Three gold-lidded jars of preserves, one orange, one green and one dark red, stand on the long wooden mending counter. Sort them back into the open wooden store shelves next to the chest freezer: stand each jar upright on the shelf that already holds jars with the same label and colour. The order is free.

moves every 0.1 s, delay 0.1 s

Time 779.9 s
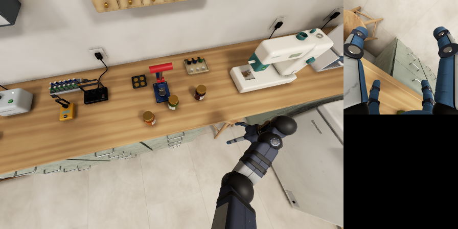C568 R598668284500600500403500477150t500414647i586500647m500586647r414500647e553615235 E487568

hold
R486499500502502498500t500504500i496500500m500496500r504500500
R463497500506506496500t500507500i493500500m500493500r507500500
R448497499508507495500t500510500i491500500m500491500r509500500
R446496500509507495500t500510500i490500500m500490500r510500500
R446496500509507497500t500508500i490500500m500490500r510500500
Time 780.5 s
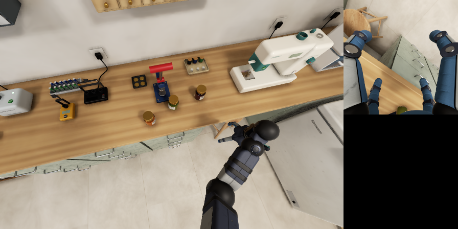C568 R582666284507599509401508485137t500423647i577500647m500577647r423500647e542625229 E487568

R445497499510506498500t500506500i489500500m500489500r511500500
R446497500511504499500t500505500i496500500m500496500r504500500
R446496500511504500500t500506500i496500500m500496500r504500500
R447496501511504501500t500498500i495500500m500495500r505500500
R447497501512503503500t500508501i479500500m500479500r521500500
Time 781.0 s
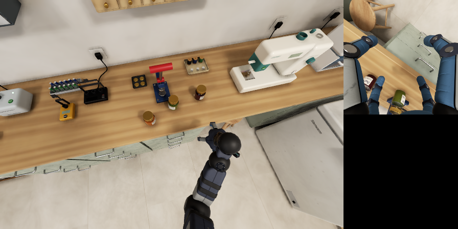C568 R552664285512595527401514498116t500434647i566500647m500566647r434500647e524636215 E487568

R447497502513503505500t500499500i499500500m500499500r501500500
R447498503514503506500t500502499
R448499505514504508500t500500499i508500499m500508499r492500499
R449499506514504510500t500501499i504500499m500504499r496500499
R452499507514504511500
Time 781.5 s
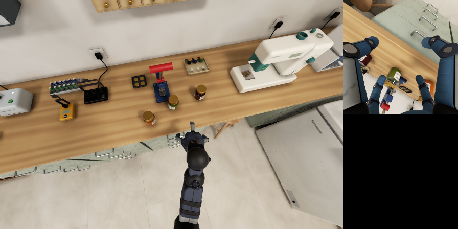C568 R523663287506587549400503507111t500436647i563500647m500563647r437500647e514640199 E487568

R455500507513504512500
R457500508513504513500
R458500508512504514500
R459501507510504515500
R460501507509503515500
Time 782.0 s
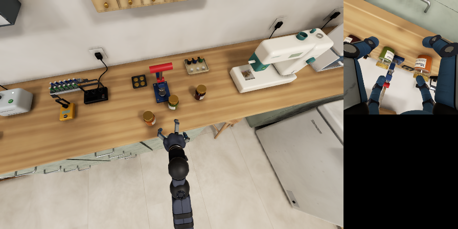C568 R500662292492573568404477513112t500436646i564500646m500564646r436500646e513640188 E487568

R462501508509503516500
R463501507508502517500
R464501507507502517500
R465501507506502517500
R475501506504501513500
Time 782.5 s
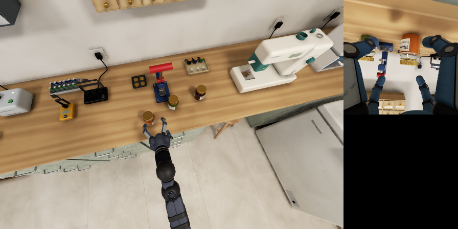C568 R479662296476557578416447513112t500436646i564500646m500564646r436500646e514640184 E487568

R489500503
R498500501
hold
hold
R497505507
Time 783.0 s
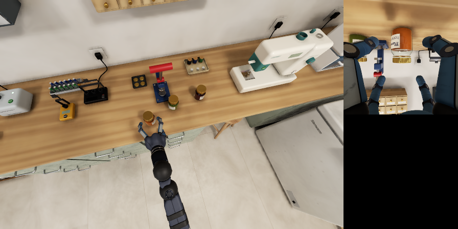C568 R475662297472553580421440512112t500436646i564500646m500564646r436500646e515640185 E487568

R492511518501499500500
R490514524
R491513522501500501500
R493511519502500501500
R494510517502500501500t500503500i499500500m500499500r501500500
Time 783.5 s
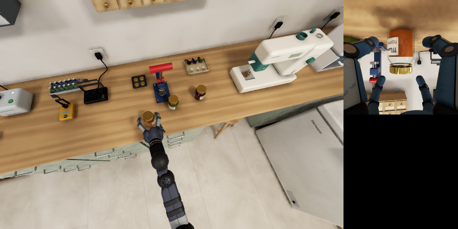C568 R470668307471551581421439510112t500436646i564500646m500564646r436500646e512640193 E487568

R494509516502500501500t500506500i496500500m500496500r504500500
R494508516502500501500t500509500i492500500m500492500r508500500
R496506511t500510500i490500500m500490500r510500500
R499503505501500500500t500508500i489500500m500489500r511500500
Ri495500500m500495500r505500500
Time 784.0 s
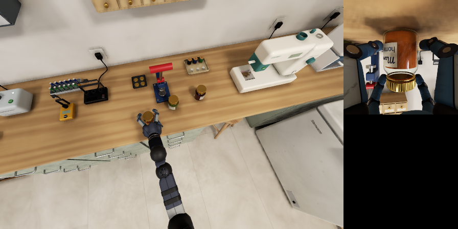C568 R468672315470548582422438508093t500446646i555500646m500555646r445500646e509640200 E487568

Rt500492500i495500500m500495500r505500500
Ri501500500m500495500r505500500
hold
Ri501500500m500495500r505500500
Rm500495500r505500500
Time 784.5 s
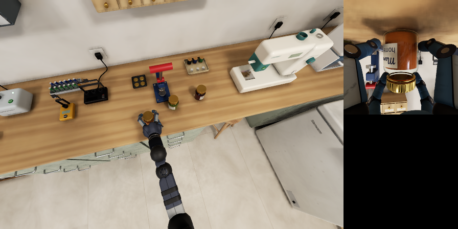C568 R468672315470548582422438508092t500440646i554500647m500548646r452500646e509640200 E487568

Rm500495500r505500500
Rm500495500r505500500
Rm500495500r505500500
R500500500m500501500r505500500
Rt500508500i490500499m500491498r509500498
Rt500520498i474500495m500476492r523500492
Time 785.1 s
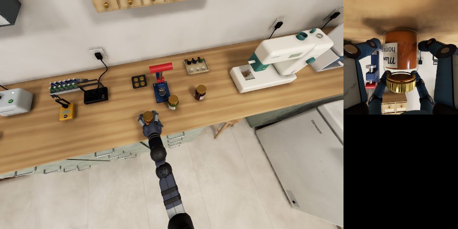C568 R468672315470548582422438508087t500440646i554500646m500543647r459500647e509640200 E487568

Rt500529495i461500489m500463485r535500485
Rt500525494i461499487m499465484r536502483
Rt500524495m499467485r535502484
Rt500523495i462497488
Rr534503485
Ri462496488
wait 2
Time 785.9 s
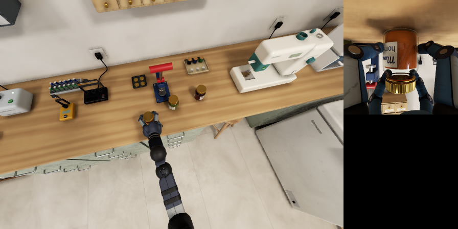C568 R468672315470548582422438508071t500449646i548502646m501536645r463498645e509640200 E487568

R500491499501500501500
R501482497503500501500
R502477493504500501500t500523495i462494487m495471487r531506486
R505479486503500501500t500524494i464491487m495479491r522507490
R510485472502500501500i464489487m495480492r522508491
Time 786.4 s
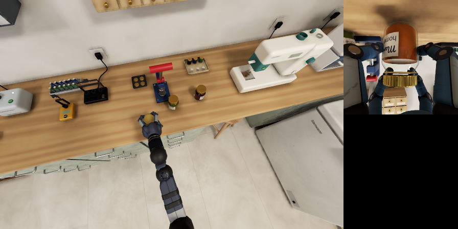C568 R469665312470545584423437506063t500449646i546505646m503528642r471496643e510640198 E487568

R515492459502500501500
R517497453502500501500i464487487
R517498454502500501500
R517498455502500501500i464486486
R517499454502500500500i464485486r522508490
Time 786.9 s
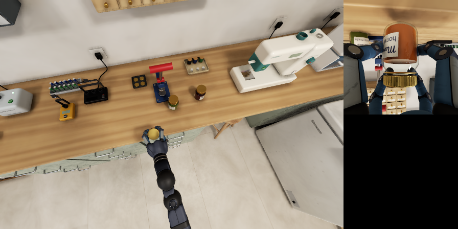C568 R477662289469543585424436505063t500449646i546504646m503528643r471496643e518639175 E487568

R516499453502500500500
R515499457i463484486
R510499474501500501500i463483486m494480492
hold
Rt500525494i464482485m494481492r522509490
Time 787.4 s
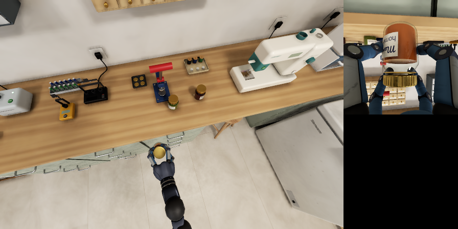C568 R484662269469541586424435503063t500449646i547503646m503528643r471496643e525630152 E487568

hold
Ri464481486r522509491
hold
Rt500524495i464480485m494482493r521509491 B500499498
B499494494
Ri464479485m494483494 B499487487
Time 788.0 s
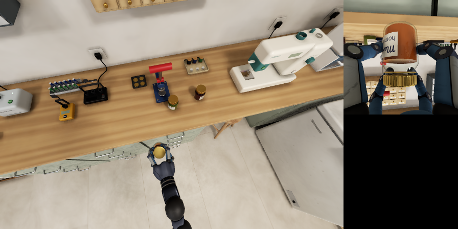C568 R484662270469540586424435503063t500448646i547502646m503527643r471497644e524630152 E487568

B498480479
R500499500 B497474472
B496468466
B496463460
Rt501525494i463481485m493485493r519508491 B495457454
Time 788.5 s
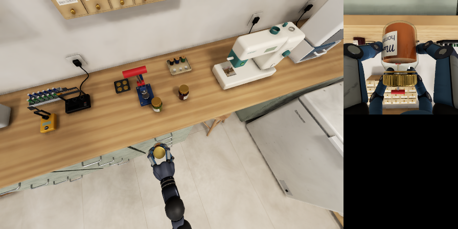C568 R484662270469540586424435503063t500448646i547501646m503527643r472497644e524630152 E487568

B493452449
Rt501525494m493486494r519507492 B492448444
B492444439
B492440435
B491436431
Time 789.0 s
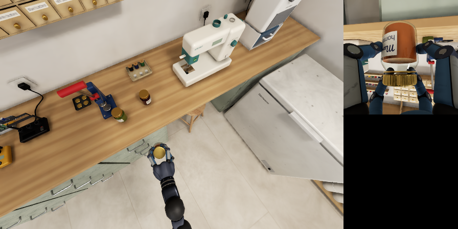C568 R484662270469540586424435503063t500447646i547501646m503527643r472498644e523630152 E487568

Rt501525494i463482485m494487495r518506492 B490434429
B489432427
B489431425
Rt501526494r518505493 B489430424
B489430424
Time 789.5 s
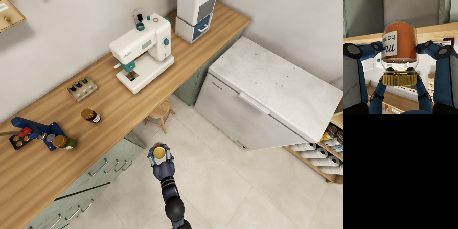C568 R484662270469540586424435503063t500447646i547501646m503527643r472497644e522630152 E487568

B489430424
B489431425
Rt501526494m494488495r517505493 B489433428
B490435430
B491437433
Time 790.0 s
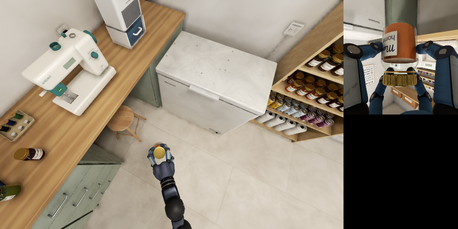C568 R484662270469540586424435503063t500448646i547501646m503527643r471497644e522630152 E487568

B491441436
Rt501526494m494489496r517504494 B492445440
B493449445
B494454451
B495460456
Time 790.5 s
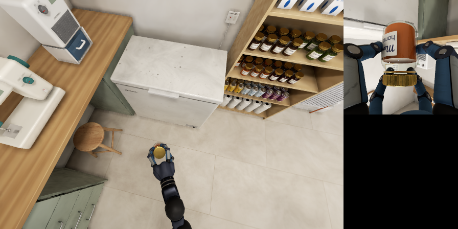C568 R484662270469540586424435503063t500448646i547501646m502527644r471497644e523630152 E487568

B496465462
Rt501526493i463483485r516503493 B497470469
B497477475
B498483482
B499490489
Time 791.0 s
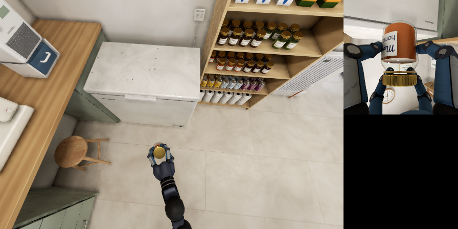C568 R484662270469540586424435503063t500448646i547502646m502527644r471497644e524630152 E487568

B500496495
Rt501526494m496490496r516502494 B502498498
B504495498
B507490496
B511485493
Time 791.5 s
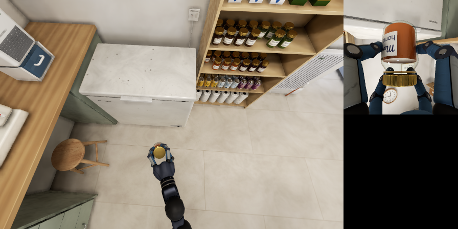C568 R484662270469540586424435503063t500448646i547502646m502527644r471497644e525630152 E487568

B514481491
B516478489
B519475487
B522471485
B524467484
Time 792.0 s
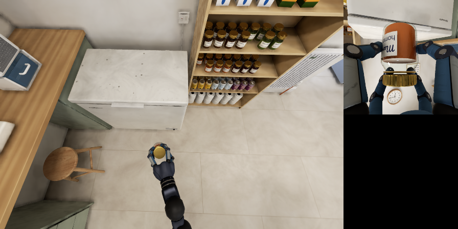C568 R484662269469540586424435503063t500448646i547502646m502527644r471497644e524630151 E487568

B526464483
Rt501526494i463484485m497491497r515501494 B529461481
B531458479
B533455478
B535452477
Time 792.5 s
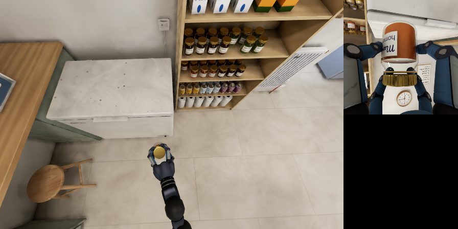C568 R484662270469540586424435503064t500448646i547502646m502527644r471496644e523630150 E487568

B536450475
B537448474
B539446474
B541444473
B541443472
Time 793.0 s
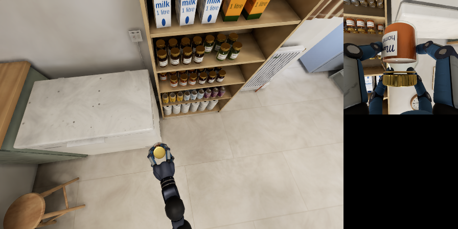C568 R484662270469540586424435503064t500448646i547502646m502527644r471496644e523630149 E487568

B541442472
Rt501527493m498491497 B542441471
Rt501527494r514500495 B543441471
B543441471
Rt501526494 B543441471
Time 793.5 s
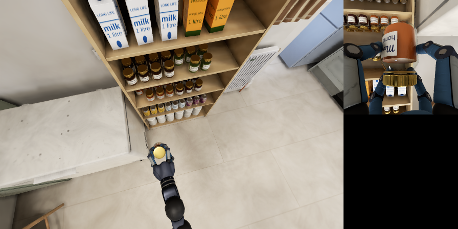C568 R484662270469540586424435503064t500448646i547502646m502527644r471496644e523630149 E487568

B542441471
B542442472
B541443472
B540445473
B539446474
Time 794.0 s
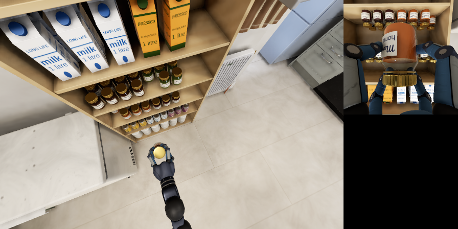C568 R484662270469540586424435503064t500448646i547502646m502527644r471496644e523630149 E487568

B538448474
Rt501526494m498492498 B537449475
B535452477
B533455478
B531458479
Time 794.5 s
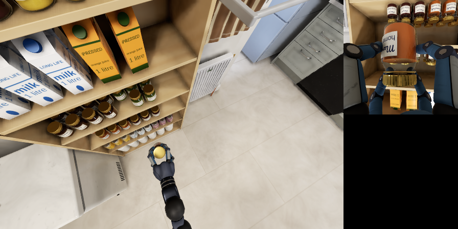C568 R484662270469540586424435503064t500448646i547502646m502527644r471496644e523630150 E487568

B529460480
B527463482
B525467484
B522471486
Rt501526494m499492497r513499495 B519474487
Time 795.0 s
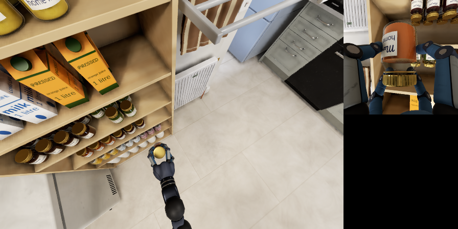C568 R484662270469540586424435503064t500448646i547502646m502527644r471496644e524630151 E487568

B516478489
B514482491
B511485493
B508489495
B505494497
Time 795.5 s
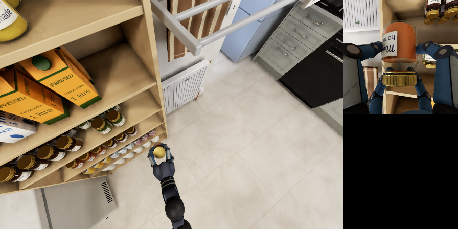C568 R484662270469540586424435503064t500447646i547502646m503527644r471496644e524630152 E487568

hold
hold
hold
hold
R500500500
R500504500e500505500
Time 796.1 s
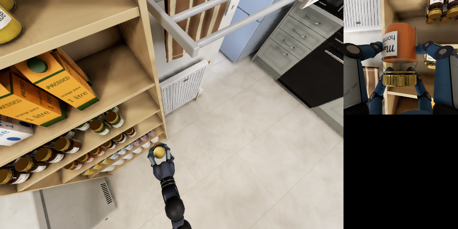C568 R484662270469540586424435503064t500447646i547502646m503527644r471496644e525630152 E487568

R500512500e500513500
R500518500e500519500
R500519500e500521500
R500516500e500519499
R500508500t501526494i463485485m500493497e500511500
